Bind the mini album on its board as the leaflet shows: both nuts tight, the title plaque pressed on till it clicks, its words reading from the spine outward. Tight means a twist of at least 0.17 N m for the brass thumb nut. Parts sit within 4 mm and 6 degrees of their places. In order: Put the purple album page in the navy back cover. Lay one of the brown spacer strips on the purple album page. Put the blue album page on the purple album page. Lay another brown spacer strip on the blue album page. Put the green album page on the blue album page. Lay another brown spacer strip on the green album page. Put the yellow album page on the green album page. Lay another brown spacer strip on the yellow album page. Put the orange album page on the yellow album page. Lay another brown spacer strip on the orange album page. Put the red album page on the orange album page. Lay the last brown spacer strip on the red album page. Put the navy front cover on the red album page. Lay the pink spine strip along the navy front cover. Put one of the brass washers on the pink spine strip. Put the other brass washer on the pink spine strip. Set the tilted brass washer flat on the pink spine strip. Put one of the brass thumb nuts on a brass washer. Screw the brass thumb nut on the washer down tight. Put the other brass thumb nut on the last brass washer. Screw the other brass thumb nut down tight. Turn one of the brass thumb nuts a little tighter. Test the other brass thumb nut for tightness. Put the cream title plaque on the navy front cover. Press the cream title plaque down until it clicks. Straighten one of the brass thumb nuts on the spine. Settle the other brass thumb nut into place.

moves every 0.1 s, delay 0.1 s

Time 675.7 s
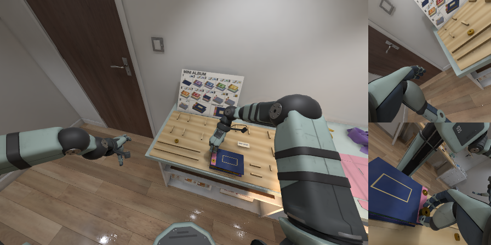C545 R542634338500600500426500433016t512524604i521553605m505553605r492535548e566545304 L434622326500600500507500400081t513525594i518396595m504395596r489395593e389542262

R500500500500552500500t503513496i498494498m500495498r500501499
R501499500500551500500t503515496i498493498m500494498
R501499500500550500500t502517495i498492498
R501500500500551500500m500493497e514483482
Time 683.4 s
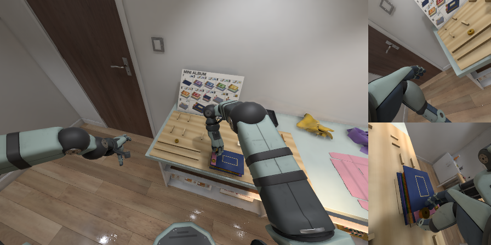C545 R542634338500600500529500404033t513517605i520562605m505562605r492534555e542552306 L435622326500600500507500400081t513525594i518396595m504395596r489395593e390542262

R501499498t500501500i500499500
Rt500505500i500496500m501497501
Rt500506500i500495500m501496501
R501499499500502500500i500495500m500496500
R501499499500508500500i500495500m500494500
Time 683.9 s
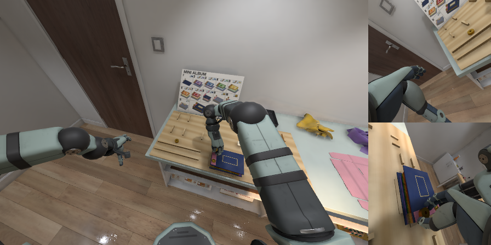C545 R542634338500600500529500404027t513520605i520559605m505560606r492534555e542552306 L435622326500600500507500400081t513525594i518396595m504395596r489395593e390542262

R501499498500517500500t499500500i500495500m500494500
R501500498500532500500t500499500i500495500m500495500
R501500498500545500500i500494500m500494500
R501499499501550500500t501506499i499498499m500498499
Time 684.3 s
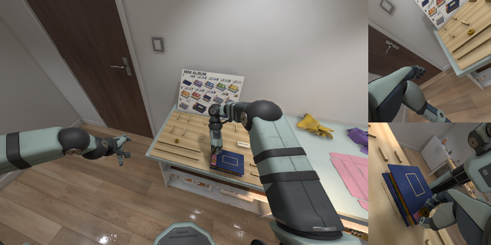C545 R542634337500600500491500400021t512520605i520553606m505554606r492534555e551551307 L435622326500600500507500400081t513525594i518396595m504395596r489395593e390542262

R501499499501550500500t501513497i499496498m500496498r500500498
R500500499500551500500t502517496i499496498m499495497
R499500499500551501500t501513497r500500497
R500499500500551501500m499493497
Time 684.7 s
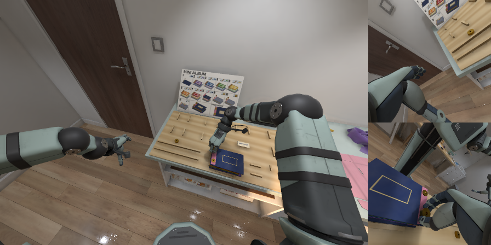C545 R542634337500600500423500436017t512523604i520551605m505554605r492534554e566544304 L434622326500600500507500400081t513525594i518396595m504395596r489395593e389542262

R500499500500551500500r500500498
R500499500500552500500t501512497i499495499r500500498
R501499500501551500500t502513496i499495498m500492497r500500498
R501499500501551499500t502515495i499494498m500491496r500500498
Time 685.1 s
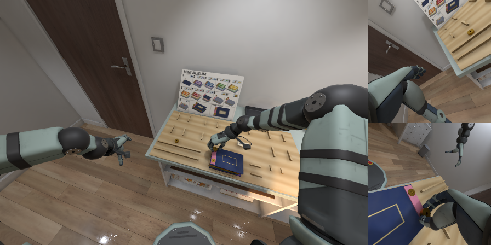C545 R542634338500600499400500499017t512523605i520552605m505554605r492534552e575534296 L434622326500600500507500400081t513525594i518396595m504395596r489395593e389542262

R501499500500551499500t502516495i499493498m500490496r500500498
R502499500500551500500r500501498
R502500500500551500500r500501498
R502500499500550499500t501514495
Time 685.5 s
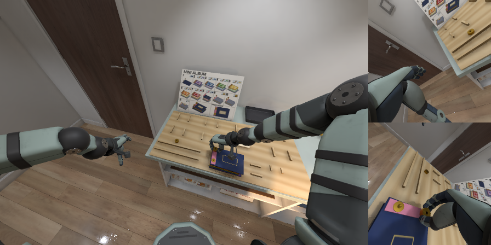C545 R542634338500600499429500570016t512525604i520552605m505554606r492534549e576526290 L435622326500600500507500400081t513525594i518396595m504395596r489395593e390542262

R503500499500548499500e471493502
R503501499500545499500i498492497r500501499e478501506
R504501499500544499500e463503508
R504500499500545499500e447504508
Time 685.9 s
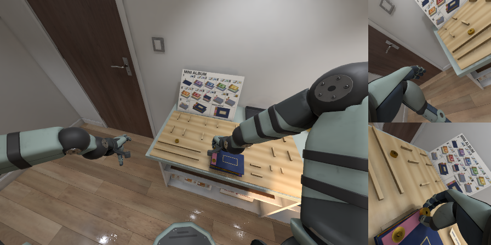C545 R542634338499600500494500600016t513525604i520552605m505554606r492535548e566523290 L435622326500600500507500400081t513525594i518396595m504395596r489395593e390542262

R503501498499548498500e445509507
R503501498499551499500
R504501497499553499500
R504501497499553499500
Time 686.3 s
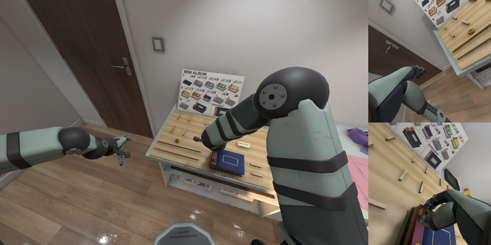C545 R543634338499600500569500573016t514523604i520551605m505553605r492536547e545525292 L435622326500600500507500400081t513525594i518396595m504395596r489395593e390542262

R503501497499553499500
R502501497499552499500t498517495i499495498m500493496
R501501496499552500500
R501501496499553500500
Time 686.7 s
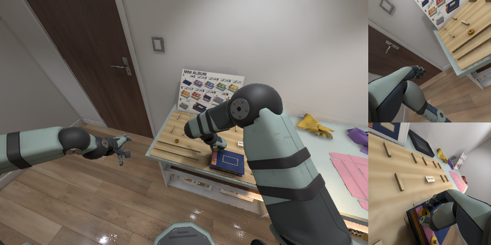C545 R543634338500600501599500512016t514522604i519550604m505552605r492536547e536534297 L435622326500600500507500400081t513525594i518396595m504395596r489395593e390542262

R500501496499553500500
R500501496499552501500e492533512
R499501496499552501500e495528509
R499501497499552501500e502526510
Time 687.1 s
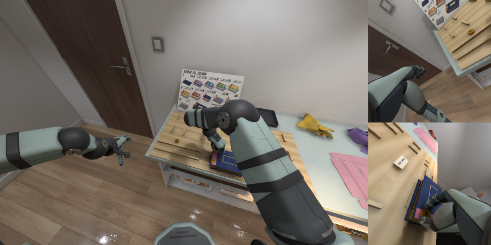C545 R543634338501600501578500437016t511522604i519550604m506552604r492536547e533547302 L435622325500600500507500400081t513525594i518396595m504395596r489395593e390542262

R498501497499552501500e517521511
R498500498500545501500
R499500498500531501500e523509507
R499500498500518501500
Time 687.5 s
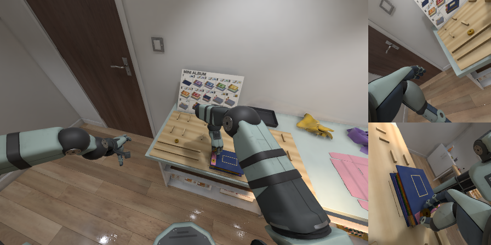C545 R542634338501600500509500400016t510523604i519550604m506554605r492536547e539555306 L435622325500600500507500400081t513525594i518396595m504395596r489395593e389542262

R499499498499508501500t504516496i500496499m499491497
hold
hold
R500500498
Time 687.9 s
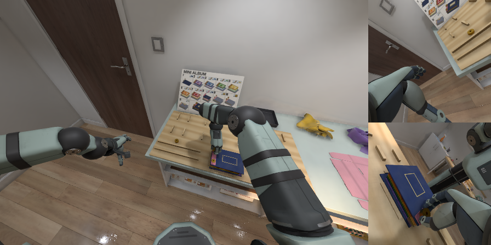C545 R542634338500600499497499400016t512524604i520551605m506554605r492536547e543556307 L435622326500600500507500400081t513525594i518396595m504395596r489395593e390542262

Rt501509498i499497499m499495498
R500500498501498500500t500501500i500499500m500499500
R500500498501497500500t499500500i500501500m500501500
R500500498500496500500t499499500
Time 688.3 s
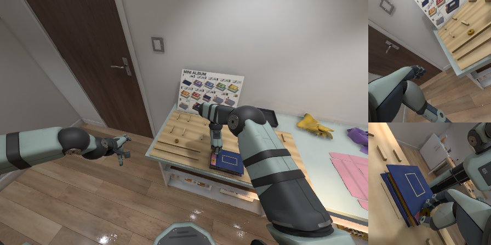C545 R542634338500600500499500400018t512522605i520551605m505554605r492536547e543556307 L435622326500600500507500400081t513525594i518396595m504395596r489395593e389542262

R501500498500493500500i500501500m500501500
R501499498500487500500t500499500i500501500m500502500
R501499498500476500500t500496499i500505500m500505500
R501498498500461500500t500494499i500508500m500507500r500499504
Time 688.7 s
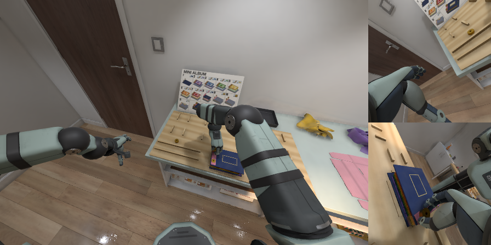C545 R542634337500600500516500401021t512520605i520553605m505556605r492536547e540554306 L435622326500600500507500400081t513525594i518396595m504395596r489395593e389542262

R501498498500450500500t500494499i500508500
R501498498501447500500t500497500r500499504
R502498499501446501500t500500501r500499504e484470481
R503499499500447501500r500499504e490472482
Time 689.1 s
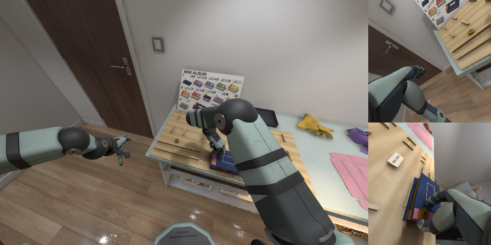C545 R543633337500600500579500439034t512515604i521561605m505562605r492535551e531545301 L435622326500600500507500400081t513525594i518396595m504395596r489395593e390542262

R502499499500447500500e502477488
R501499500501446500500r500500502e512478491
R502499501501446500500e515478491
R501499500501446500500
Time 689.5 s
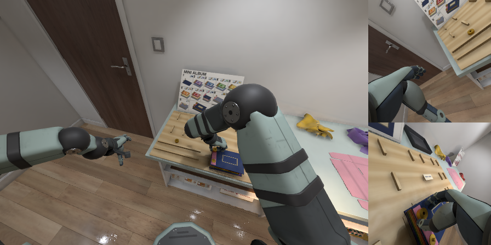C545 R543633338500600499600500507033t512516605i520561605m505562605r492534555e532534295 L435622326500600500507500400081t513525594i518396595m504395596r489395593e390542262

R501499500501446501500
R501499500500446501500
R501500500500448501500
R501500500501453501500
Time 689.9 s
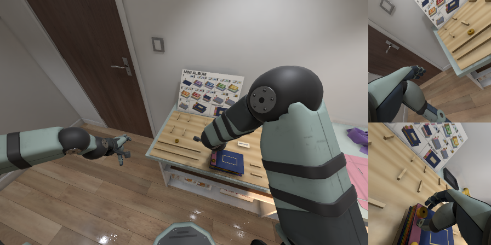C545 R543633338500600499554501584033t512516605i520562605m505562605r492534555e540524290 L435622326500600500507500400081t513525594i518396595m504395596r489395593e390542263

R501499500501456500500e538493497
R500499500501457500500
R500498500500458501500
R501499500500457501500
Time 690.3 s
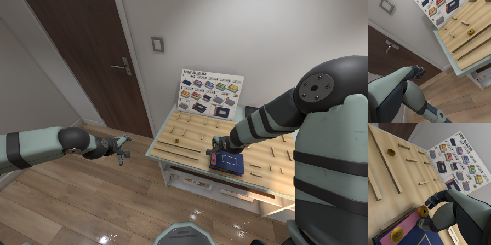C545 R542633338500600500490500599033t512516605i520562605m505562605r492534555e557521289 L435622326500600500507500400081t513525594i518396595m504395596r489395593e390542262

R501500500500453500500
R501500500500451500500
R500499500500448501500
R500499500500446501500
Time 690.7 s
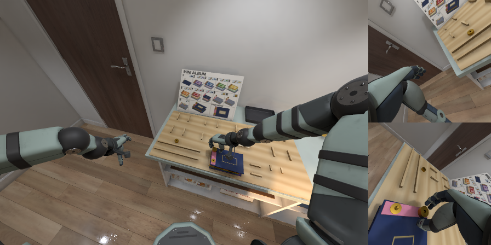C545 R542633338500600500428500569033t512516605i520562605m505562605r492534555e576525289 L434621326500600500507500400081t513525594i518396595m504395596r489395593e389542262

R500500499500445500500
R500500498500445500500
R500500498500445500500
R500500498500446500500
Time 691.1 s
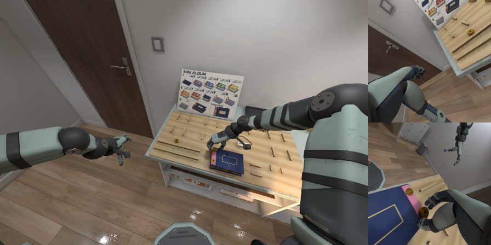C545 R542633338500600500400500503033t512516605i520562605m505562605r492534555e577533295 L434621326500600500507500400081t513525594i518396595m504395596r489395593e389542262

R500500498500447500500
R500500498500447500500
R500501498500446500500
R501501498500446500500
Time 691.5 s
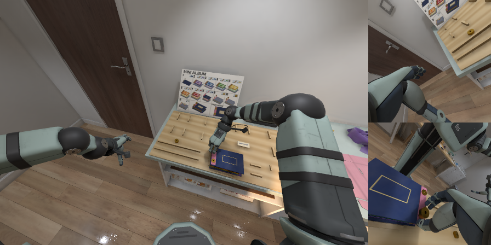C545 R542633338500600501439500421033t512516605i520562605m505562605r492534555e566544303 L435621326500600500507500400081t513525594i518396595m504395596r489395593e389542262

R501501498500447500500
R500501498500450500500
R500500498500463499500
R501500498500477499500
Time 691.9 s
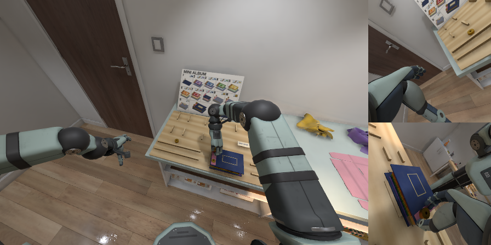C545 R542634338499600500512500401033t512516605i520562605m505562605r492534555e550551307 L435621326500600500507500400081t513525594i518396595m504395596r489395593e390542262

R501500498500488500500
R501500498500495500500
R502500498500498500500
hold
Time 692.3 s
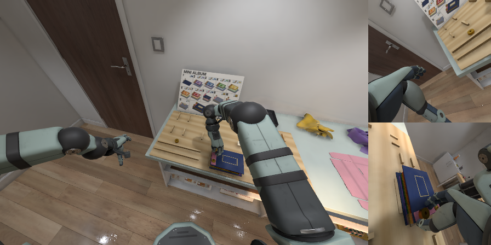C545 R542634338500600500529500404033t512516605i520562605m505562605r492534555e542551306 L435621326500600500507500400081t513525594i518396595m504395596r489395593e390542262

hold
Rt500502500i499501501
R501499499t500505500i499497501m500496500
R500499499t500506499i500496500m500495500
Rt500506500i500494500m500495500
Rt500506500i500494500m500495500
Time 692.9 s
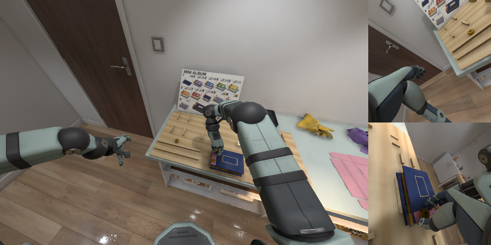C545 R542634337500600500529500404028t512520605i520560606m505560605r492534555e542551306 L435621326500600500507500400081t513525594i518396595m504395596r489395593e390542262

Rt501500500i500495500m500495500
Rt500499500i500494500m500495500
Ri500494500m500495500
Ri500498500m500494500
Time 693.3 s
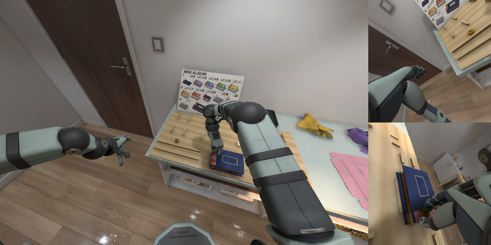C545 R542634337500600500529500404021t513520605i520554606m505554605r492534555e542551306 L435622326500600500507500400081t513525594i518396595m504395596r489395593e390542262

Rt501508498i499498499m500498499
Rt501515496i499495497m500497497r500500498
R501500499500505500500t502519495i499493498m499495497
R501499499500513500500t501514497i499494498m499495498r500500497
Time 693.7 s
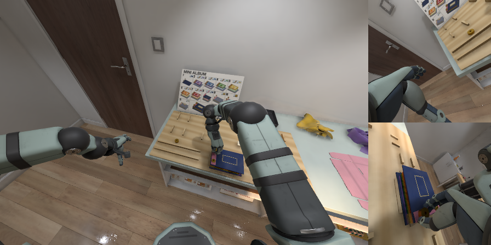C545 R542634338500600500528500404018t512522604i520552605m506553605r492534554e542551306 L435622326500600500507500400081t513525594i518396595m504395596r489395593e390542262

R501499498500526500500t502513497i499493498m499494498
R502500498500541500500r500500498
R501499499500551500500r500500498
R501499499500553500500t503514496i499492497m500494497r500500498
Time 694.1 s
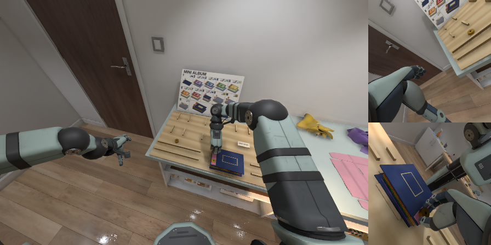C545 R542634337500600500479500402017t511522604i520552605m505552605r492534552e554550307 L435622326500600500507500400081t513525594i518396595m504395596r489395593e390542262

R501500499501553500500t503516495i498491497m500493497r500500498
R501500499501554500500t504518495m500492497r500500498
R501499499500553500500i498491497m500492497r500501498
R501499499500553500500r500501498
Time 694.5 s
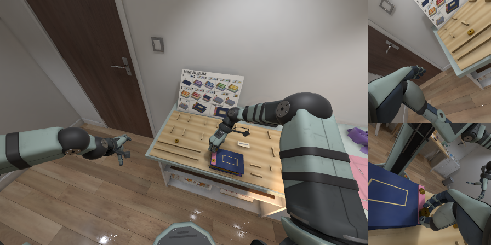C545 R542634338500600500415500448017t512523604i520552605m505552605r492534549e568542303 L435621326500600500507500400081t513525594i518396595m504395596r489395593e389542262

R501500500500554500500
R502500500500554500500
R502499499501553500500r500501499
R502500499500553499500
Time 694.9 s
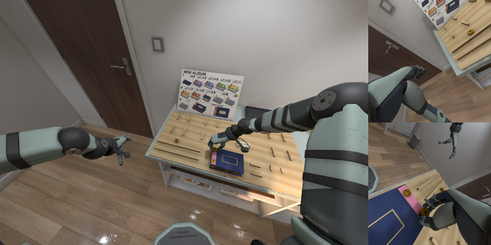C545 R542634338500600500403500526017t512523605i520552605m505552605r492535548e577533295 L434621326500600500507500400081t513525594i518396595m504395596r489395593e389542262

R502500499500554500500
R502500499500553499500
R502500499500551499500e471487499
R501501498500549499500e475495503
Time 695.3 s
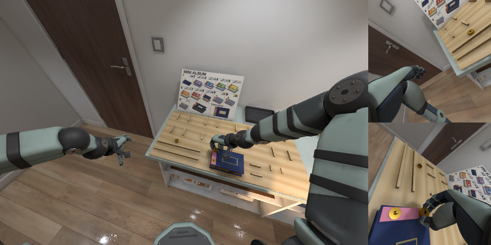C545 R542634338500600499453501588016t513523605i520553605m505552605r492536547e574525289 L434621326500600500507500400081t513525594i518396595m504395596r489395593e389542262

R501501498500546499500e473501507
R502500498500545500500
R502501498500544500500
R501501498500546499500
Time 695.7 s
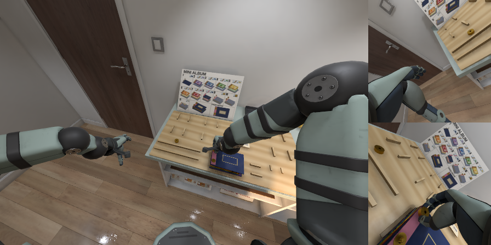C545 R542634338499600500520500598016t513523605i520553605m505552605r492536547e560523291 L434621326500600500507500400081t513525594i518396595m504395596r489395593e389542262

R501501498500550499500
R502501498500542500500
R502501499500528500500
R502501499499514500500
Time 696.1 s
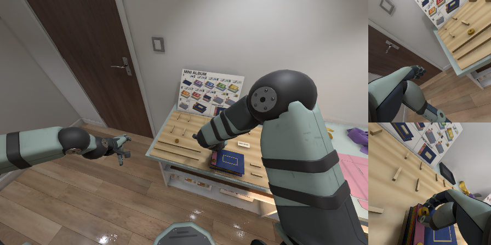C545 R543634338500600500571500570016t513523605i520553605m505552605r492536547e542527293 L435622326500600500507500400081t513525594i518396595m504395596r489395593e390542262

R501500498500505500500
R501500499500501500500
hold
Rt501514496m500494497
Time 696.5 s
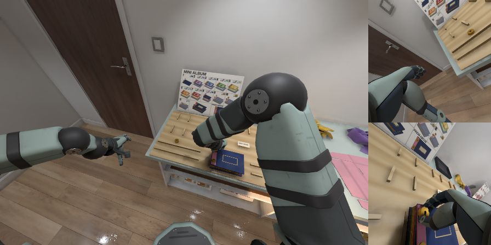C545 R543634338500600500580500560016t513523605i520553605m505552605r492536547e539528293 L435621326500600500507500400081t513525594i518396595m504395596r489395593e390542262

R501501499500499500500t500506499i499496499m500497499
R501501499500498500500t500499500i500501500m500501500
R501500499500497500500
R501500499500495500500i500501500m500501500
R501499499500490501500t500499500i500501500m500501500
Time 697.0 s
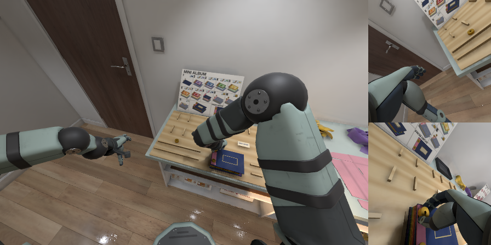C545 R543634338501600500578499562020t513521605i521554606m505553605r492536547e539528293 L435621326500600500507500400081t513525594i518396595m504395596r489395593e390542262

R501499499500484501500t500498500i500502500m500503500
R501499500500471500500t500494500i500507500m500508500r500499502
R500498500500457500500i500508500m500508500r500499504
R501498499500451501500t500497500i499506500r500498505e543489494
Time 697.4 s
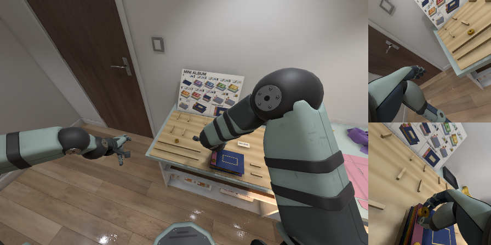C545 R543634338500600500564500577022t513520605i521556606m505555605r492536547e544525292 L435621326500600500507500400081t513525594i518396595m504395596r489395593e390542262

R501498499500451501500i499502500m500503500r500499505e536490492
R501498499501454501500r500499504e535495494
R500498500501456501500r500500503
R500499500500457501500r500500502
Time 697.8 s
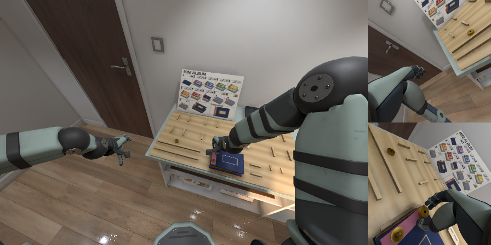C545 R542634338501600499498501600033t513516605i520563606m505562605r492534553e560521289 L435621326500600500507500400081t513525594i518396595m504395596r489395593e389542262

R501499499500453501500
R500499499500449501500
R500499499500447500500
R500500499500447500500
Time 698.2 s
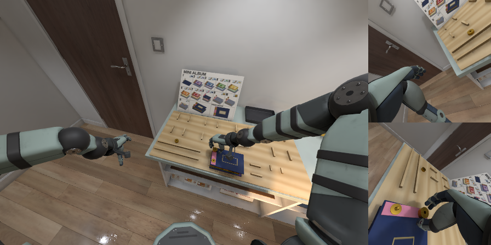C545 R542633338500600500428500569033t513516605i520562606m505562605r492534555e577526289 L434622326500600500507500400081t513525594i518396595m504395596r489395593e389542262

R500500499500448501500
R500499498500448501500
R500499498500448500500
R500500498500448500500
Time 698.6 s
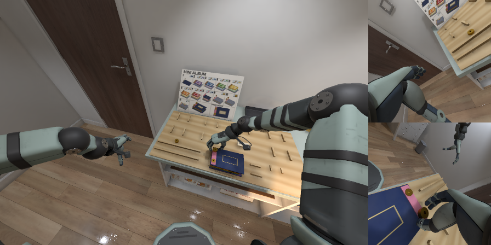C545 R542633338500600500400500506033t513516605i520562606m505562605r492534555e576534296 L435622326500600500507500400081t513525594i518396595m504395596r489395593e389542262

R500500498500448500500
R500501498500449500500
R500501497500449500500
R501501497500448500500
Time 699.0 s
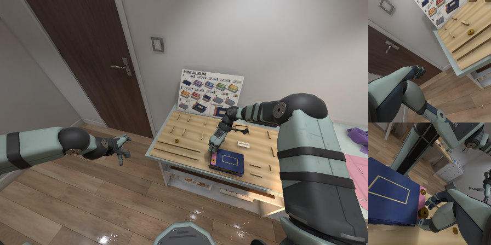C545 R542633338500600500434500425033t513516605i520562606m505562605r492534555e566545304 L435622326500600500507500400081t513525594i518396595m504395596r489395593e389542262

R501501498500449500500
R500501498500452499500
R500500498500464499500
R500499499500478500500
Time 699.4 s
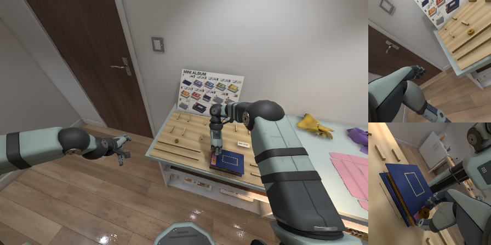C545 R542634337500600500505500400033t513516605i520562606m505562605r492534555e549551307 L435622326500600500507500400081t513525594i518396595m504395596r489395593e389542262

R502500499500488500500
R502500498500494500500
R501500498
hold
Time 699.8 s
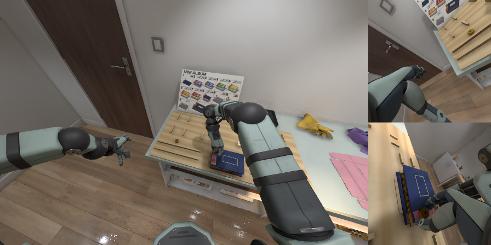C545 R542634337500600500529500404033t513516605i520562606m505562605r492534555e543552306 L435622326500600500507500400081t513525594i518396595m504395596r489395593e390542262

hold
Rt500501500i500498500
R502501499t500505500i500495500m500496500
R503502499t500506500i500494500m500495500
R503501499t500506500i500494500m500495500
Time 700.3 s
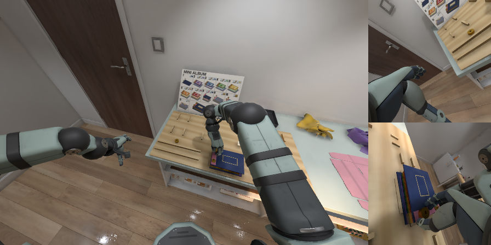C545 R542634338500600500529500404029t513519605i520559606m505561605r492534555e543552307 L435622326500600500507500400081t513525594i518396595m504395596r489395593e390542262

Rt500505500i500494500m500495500
Rt500500499i500494500m500495500
R501499498500501500500i500494500m500495500
R501499498500508500500m500495500
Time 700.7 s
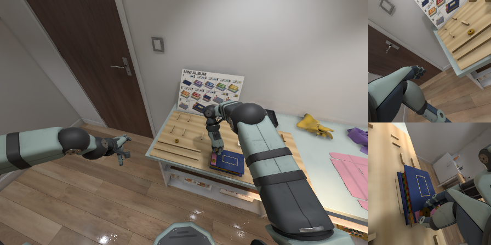C545 R542634338500600500528500404020t513521605i520553606m505555605r492534555e543553307 L435622326500600500507500400081t513525594i518396595m504395596r489395593e390542262

R501500499500517500500t500505499i500497499m500499499
R501500499501531500500t501514497i499494497m500496497r500500499
R501500498501545500500t502522494i498491496m500492496r500500497
R501499498500550500500t504524492i498489496m499489495
